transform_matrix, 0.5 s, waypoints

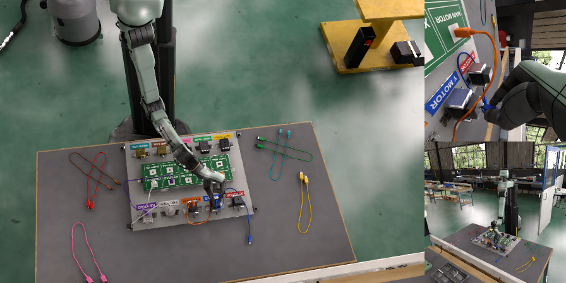R 582 412 903, 71 24 -67, -24 97 8, 2, tips 22 40 149, 22 69 151, 9 54 77, -14 52 68. Base. Camera 1324 310 2754, -49 3 -87, -9 99 8
matrix: -0.664 -0.242 0.708 0.582 -0.102 0.966 0.236 0.412 -0.741 0.084 -0.666 0.903; gripper: 0.002; thumb: 0.022 0.040 0.149; index: 0.022 0.069 0.151; middle: 0.009 0.054 0.077; ring: -0.014 0.052 0.068
base: 0.000 0.000 0.000

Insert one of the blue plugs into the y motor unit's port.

matrix: -0.661 -0.242 0.710 0.584 -0.101 0.967 0.236 0.413 -0.743 0.084 -0.664 0.902; gripper: 0.000; thumb: 0.023 0.049 0.147; index: 0.023 0.060 0.148; middle: 0.008 0.054 0.076; ring: -0.014 0.051 0.068
base: 0.000 0.000 0.001
